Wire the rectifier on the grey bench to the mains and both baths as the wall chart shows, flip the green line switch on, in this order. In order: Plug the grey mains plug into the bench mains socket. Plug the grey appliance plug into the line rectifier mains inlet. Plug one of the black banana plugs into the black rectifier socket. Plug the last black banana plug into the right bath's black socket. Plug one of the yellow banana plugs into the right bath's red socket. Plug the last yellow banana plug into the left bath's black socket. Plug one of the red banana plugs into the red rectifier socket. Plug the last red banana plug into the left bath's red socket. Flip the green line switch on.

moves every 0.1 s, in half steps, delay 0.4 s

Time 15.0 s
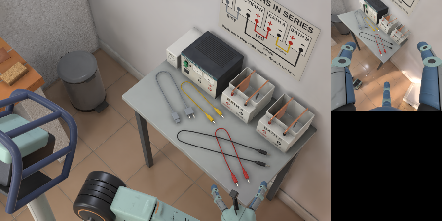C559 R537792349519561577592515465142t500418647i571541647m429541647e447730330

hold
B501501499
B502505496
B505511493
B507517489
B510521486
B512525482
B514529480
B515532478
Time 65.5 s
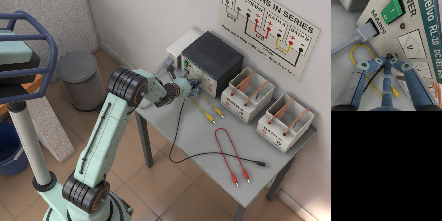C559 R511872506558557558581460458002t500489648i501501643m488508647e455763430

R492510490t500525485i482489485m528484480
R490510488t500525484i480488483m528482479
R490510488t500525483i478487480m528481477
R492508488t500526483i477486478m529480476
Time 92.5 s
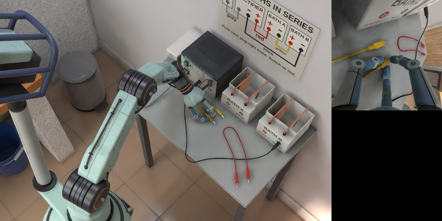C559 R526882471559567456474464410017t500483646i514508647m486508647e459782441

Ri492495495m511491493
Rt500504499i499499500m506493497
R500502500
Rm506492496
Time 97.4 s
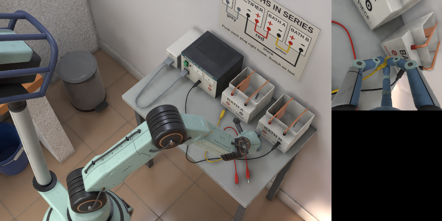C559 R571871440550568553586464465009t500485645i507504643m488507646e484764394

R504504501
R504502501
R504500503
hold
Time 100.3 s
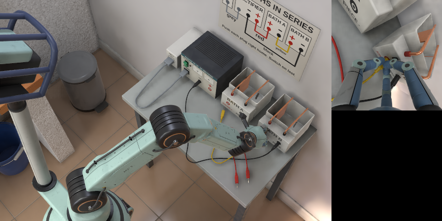C559 R577871444550568553586464464002t500487645i499500639m488506646e487767396

Rt499520487m524480479
Rt499520487
R495500495t499523485i490493492m527478475
R500500502t499525483i488492490m529477472
R506500509500500500500t499526482m530476471
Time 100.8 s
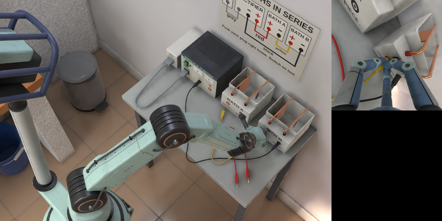C559 R577871444551568553586464464001t500487645i500500639m489507646e486767396

Rt499524484i491494493m528478474
R503500505t499516491i496497498m521485485
R500500502t500506497i499499499m507494496
R498500500t500499500i501501500m499500500
R496502497t500498500i502501500m498501500
R495500495t500500499i501500500m500500499
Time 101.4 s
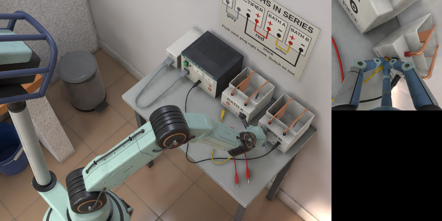C559 R577871444551568553586464464002t500487645i499499638m488506646e487768396

R492498490t500498500i502501501m499500500
R482492487t500495500i507504502m496501500
R464478483500498500500t500493501i512507505m495502500
R448466486500494500500t500496501i514508506m495502500
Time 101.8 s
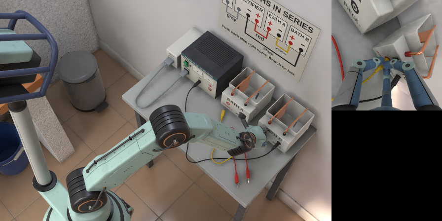C559 R576871444551568553586464464005t500485645i499500638m486508646e486767396

R429470511500484500500t500498501i511507505m498501500
R417484542502474500500i508504504
R413496563502466500500i505503502
R416502568502462500500
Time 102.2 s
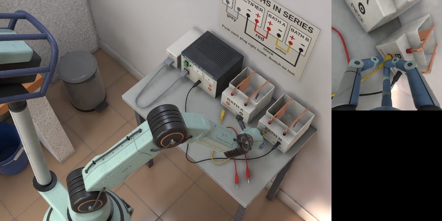C559 R572869441551568553586464465014t500480645i506503640m483509646e484763394

R420508571502462498500
R426516570502464498500
R447530557502472500500
R470538541500480500500
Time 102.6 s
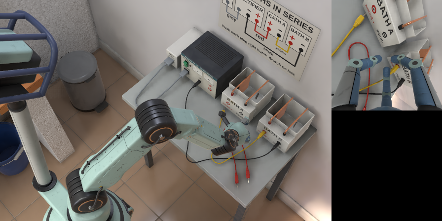C559 R555864449541567562591463479026t500478646i517510646m481510646e477756395

R487536524
R496528513500496500500
R499516506
hold
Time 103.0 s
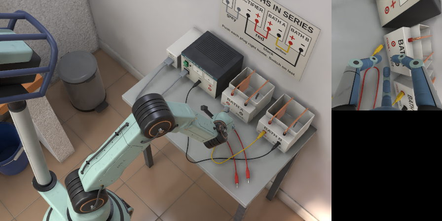C559 R540868463526566571592462502027t500478646i519511646m481510646e476758400

hold
hold
R505510517
R510520532502502500500
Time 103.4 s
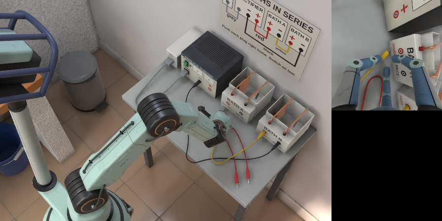C559 R538874467522566571592462507027t500478646i519511646m481510646e479762403

R511524530
R507524520500502500500
R502518511
R499514504t500501500
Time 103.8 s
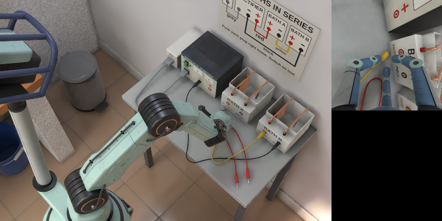C559 R539876469522566572592462506027t500478646i519511646m481510646e479763404

R502506500t500503499i496498499m504498499
R502504500t500504500i497498500m504498500
Ri497498501
R500502500t500503501i497498501m503499501
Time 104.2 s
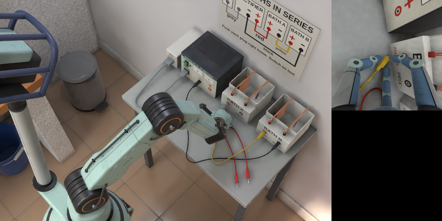C559 R540880473523566572592462505027t500478646i519511646m481510646e482768407

R500504500t500503501i496498501m503498501
Rt500504501i496498500m504498501
R500504500i495497500m502499500
Rt500499500i495497499m500499499
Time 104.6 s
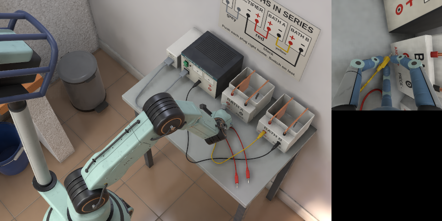C559 R540881473523566572592462505019t500483646i516509647m485509646e482769408

Ri495497500m500499499
Ri495497500
Ri495497500
Rt500502499i497498498m504497498
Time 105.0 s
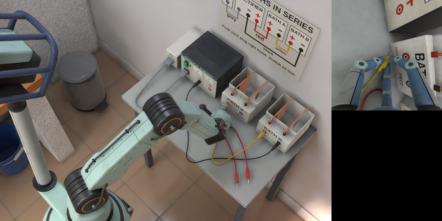C559 R540881473523566572592462505012t500486647i511506647m487509648e482769408

Rt500506497i493496494m509494495
Rt500510495i488493491m514491492
Rt500510495i487493491
R497498495i488493492
R493488493m512491493
R490474488500508500500i490494494
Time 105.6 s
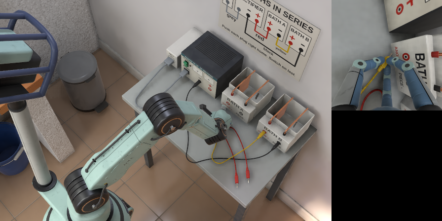C559 R540881473523566572592462505008t500486646i507504647m487508647e482769408

R487462481502520500500t500506497i498498499m508493495
R491460474502528498500t500507497i500499500m507492495
R498466469505532497500
R506476469505534497500
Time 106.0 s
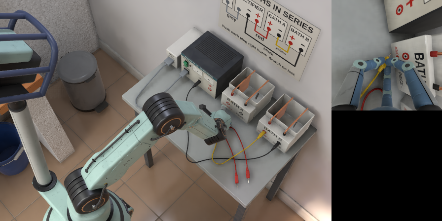C559 R540880473523566572592462505004t500487645i503502644m489508646e482768407

R514488466502534498500
R522496467502532498500
R530500469505532497500t500508496m507490494
R531502477503524496500t500509496i498499499m509489494
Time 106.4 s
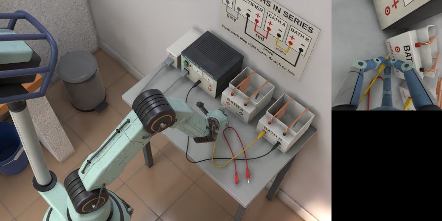C559 R538872467537563568591461486004t500487646i503501644m489508646e475759405

R526504489500512498500t500511495i496498498m510488493
R519504497t500510495i498499499m508489493
R510502502t500508496i501500501m507490495
hold
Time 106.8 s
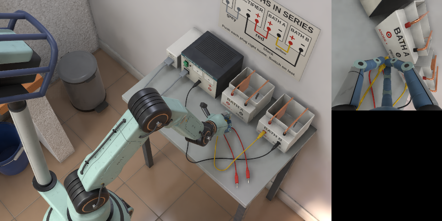C559 R543871460553561559584461463004t500487646i503501644m489508646e473757405

Rm507489495
Rm507489494
R501500504503502496500
R504500511510506492500
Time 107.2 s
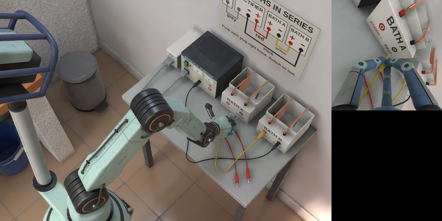C559 R548871458557560556582460459004t500487646i503501644m489508646e474759405

R506500513512508488500
R504498511510508488500
R505500507508504491500
R507504505
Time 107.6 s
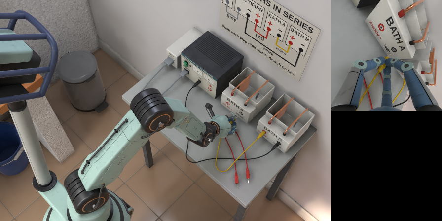C559 R548871459558559556581460458004t500487646i503502645m488508646e474759405

R509506504
R506504501t500509495
R504502501
R504502501
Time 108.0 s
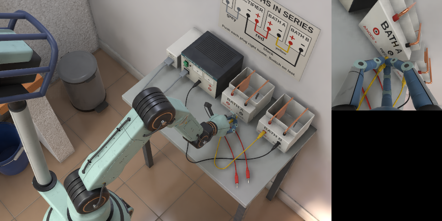C559 R549871461565550557576457451004t500487646i503502645m488508646e475762408

R506502501
R504500503
R502500502
R502500502
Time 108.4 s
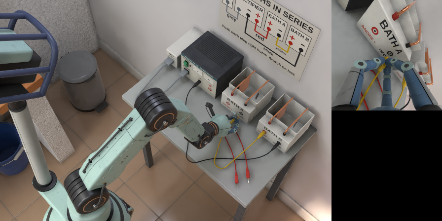C559 R550872462565550557576457451004t500487646i503502645m488508646e477763408

R502500502
hold
hold
R505498505t499511495i499499500m509488493
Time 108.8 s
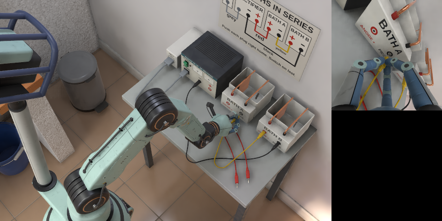C559 R551872462565550557576457451004t500487646i503502645m488508646e477764408

R510496510t499515492i492495495m515484488
R514496513t499517491i490494493m517483487
R514498515t499519489i488493491m520481484
R514500515t499521487i486492489m522480481
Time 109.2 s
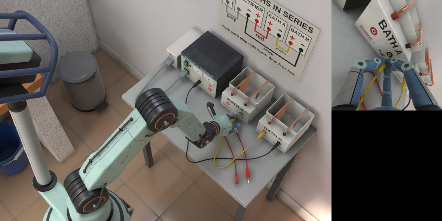C559 R551872462565550557576457451004t500487646i503502645m488508646e477764409

R516500515t499523485i484491488m525479478
R516500515t499523485i486492489
Rt499522486i487492490
Rt500520488i480489482m527485480
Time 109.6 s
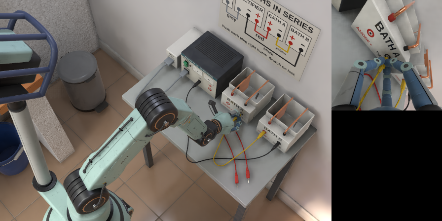C559 R553871464565550557576457451003t500487645i502501644m488507646e477764409

hold
R502502502
R493504495i485491486
R492504490t500516491i488493489m517483485
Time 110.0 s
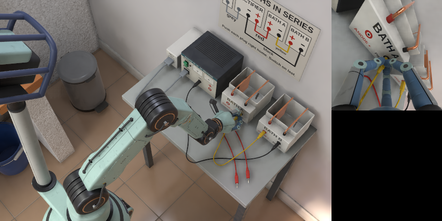C559 R554871465565550557576457451002t500488645i500500643m488506646e477765409

R493506493t500498503i514506509m494494504
Rt500496504m492497506
R502500500t500498504m493497505
Rt500501502m500495501
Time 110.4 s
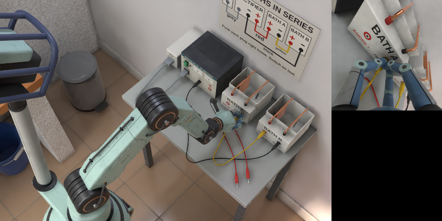C559 R555870466565549558576457451002t500490644i492497637m498510643e477764409

R504504503t500505499i511505509m505493497
R504504503t500514493i501499503m517487488
Rt500521487i493493495m526482478
Rt500523485i491492492m527481475
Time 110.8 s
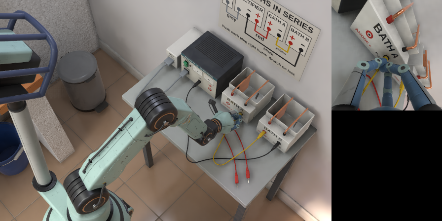C559 R553870464565550558576457451002t500492645i490496635m495507647e477764409

R500498500t500518489i497495497m521484481
R496492497t500508496i508502506m507491493
R492486490t500488501i528513514m484502503
R486482485t500489502i524511514m484503505
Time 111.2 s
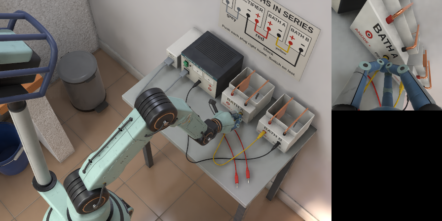C559 R554870465565550558576457451001t500495646i487495634m499506646e477764409

R480476474500502500500t500486501i529515513m482505504
R476470463500506500500t500490501i525514510m487504502
R481474460500516500500t500493499m490500500
R490482464498528502500t500497499i507504501
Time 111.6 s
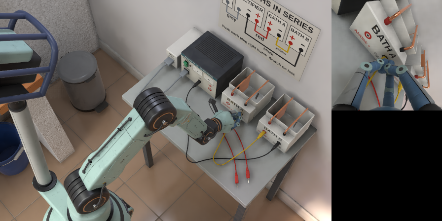C559 R553868464565550557576457451002t500495645i487494634m504508642e476762408

R498492469497534504500t500500499
R501496474497536504500t500499500
R503500472497538504500t500499501
R505500474497538504500
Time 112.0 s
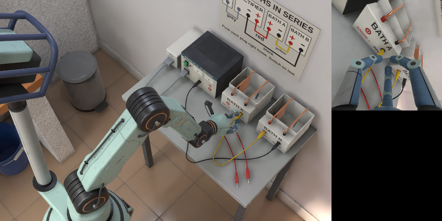C559 R549863456568550554573457447023t500479647i516509647m485512646e471755404

R506502477499538504500
R508502479499538506500
R510502481497538504500
R508502481497538504500
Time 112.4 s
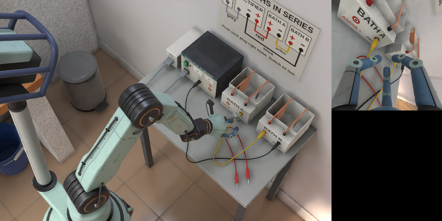C559 R549862449578552534558458430027t500478646i519511647m481511646e466753406

R508504481499538504500
R508504479499538504500
R508504481499536504500
R510502481501538504500
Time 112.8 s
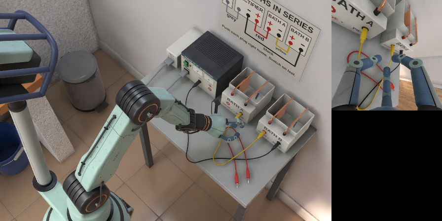C559 R551862444583555511538460417027t500478647i519511647m481511646e464754410

R510502479501538504500
R508502481501536504500
R508504481501538504500
R510504481501538504500
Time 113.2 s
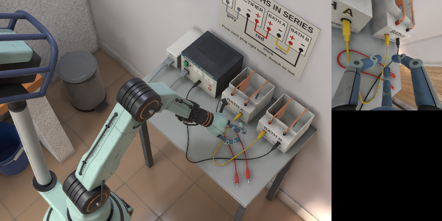C559 R552863439580558488515461409027t500478647i519511647m481511646e465756413

R510502479501538504500
R510502479502538502500
R510504479502536502500
R510502479502536502500
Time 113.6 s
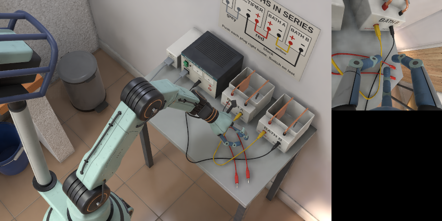C559 R554864434572561468491462408027t500478647i519511647m481511646e467760416

R510502477502538502500
R512504478504538503500
R512504480504536503500
R510506477504536503500
